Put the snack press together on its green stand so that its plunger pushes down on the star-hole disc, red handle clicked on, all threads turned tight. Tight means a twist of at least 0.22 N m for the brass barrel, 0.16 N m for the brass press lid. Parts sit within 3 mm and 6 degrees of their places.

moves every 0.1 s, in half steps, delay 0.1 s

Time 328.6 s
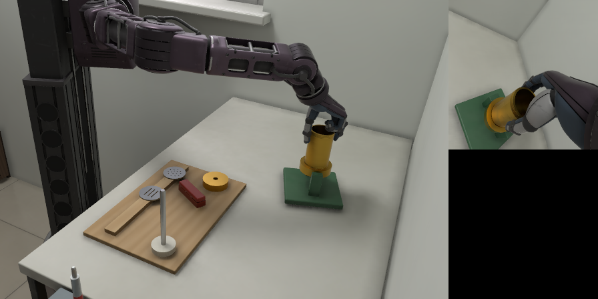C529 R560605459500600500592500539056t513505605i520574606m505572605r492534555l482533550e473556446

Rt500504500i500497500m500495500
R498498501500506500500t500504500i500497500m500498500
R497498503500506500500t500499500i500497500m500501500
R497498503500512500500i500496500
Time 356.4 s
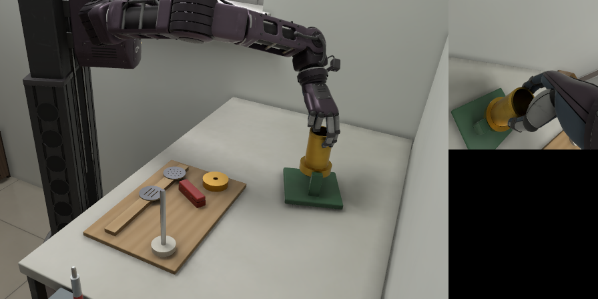C529 R559604459500600500531500405047t513510604i520570605m505570606r492533549l482533544e488545461

hold
Rt500509499i499495500m500494499
R497498503500498500500t500501500i500499500m499499500r500499500l500499500
R497498503500494500500t500498500i500502500m499502500r500499501
R497498503500488500500t500496500i500504500m500503500
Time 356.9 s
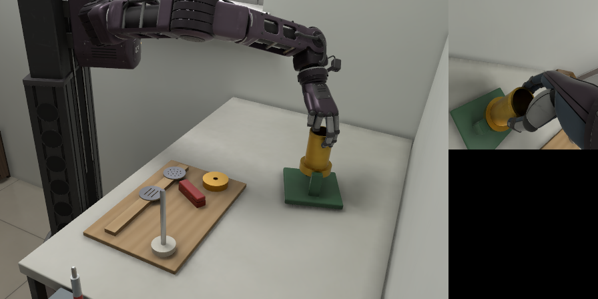C529 R559604459500600500531500405048t513510604i520571605m505570606r492534548l482534543e488544462

R497498503500470500500t500492500i500506500m500506500r500500501l500500501
R498498501500432500500i500506500m501506500r500500503l501500504
R498498501500398500500t499496500i500502500m501504499l500500503
R497498499500380500500m501501500r500501504
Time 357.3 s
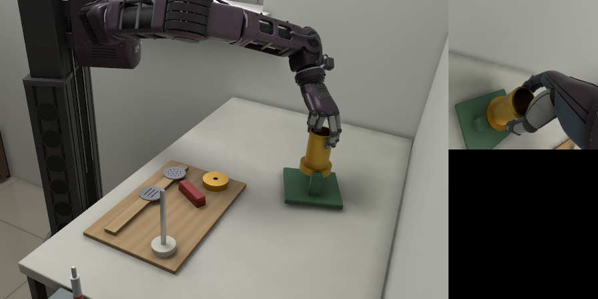C529 R559604459499600500550500414061t513503605i521577606m505576606r492533549l482533544e484545457

R498498501501380497500m500499500r500501503l500500501
R498498501501386497500i499499500r500501503l500500501
R500498500499394498500r500500502l500500501
R499498498500398500500r500500502l500500501
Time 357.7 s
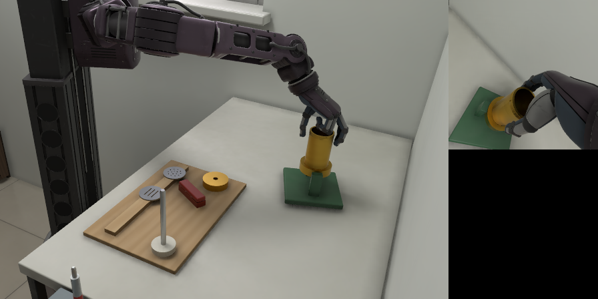C529 R559605459499600500597501474063t512502605i520577605m505577606r492534554l482533547e472549446

R502498499500402500500l500500501
R502498499500400500500l500500501
R501498502500394500500l501500502
R500498504502402499500
